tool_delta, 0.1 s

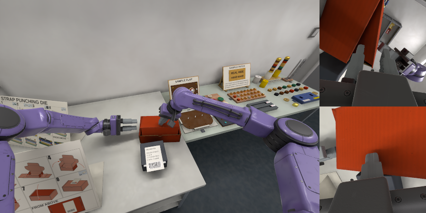R 7 493 421, -42 89 15, 91 42 5, 0. L -136 519 425, 95 21 22, 13 -93 34, 30. Base. Head -2 42. Camera 633, 0 67 74, 100 0 0

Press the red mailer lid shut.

R489509518500500500500 L500503491519498512500 B500500500
